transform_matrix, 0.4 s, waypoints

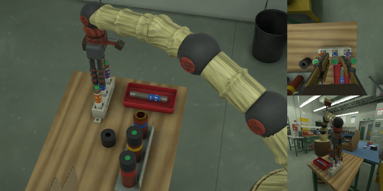R 680 -481 145, 0 1 -100, -11 -99 0, 41. Base. Camera 411 629 1399, 7 -63 -77, -100 -9 -1
matrix: 0.994 -0.106 -0.002 0.680 -0.106 -0.994 0.005 -0.481 -0.002 -0.005 -1.000 0.145; gripper: 0.041
base: 0.000 0.000 0.000

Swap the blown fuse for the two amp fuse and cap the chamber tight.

matrix: 0.994 -0.106 0.000 0.680 -0.106 -0.994 0.004 -0.481 -0.001 -0.004 -1.000 0.146; gripper: 0.014
